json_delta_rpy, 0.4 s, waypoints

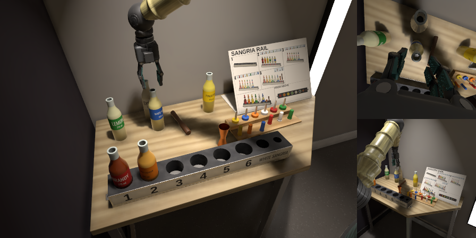R 902 -20 242, 1 0 -100, -30 -95 0, 54. Camera 208 276 623, 68 -40 -61, -55 -84 -6

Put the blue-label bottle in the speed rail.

{"arm": {"position": {"x": 0.1, "y": 0.4, "z": -14.4}, "rotation": {"roll": -0.1, "pitch": 0.0, "yaw": 0.0}}}
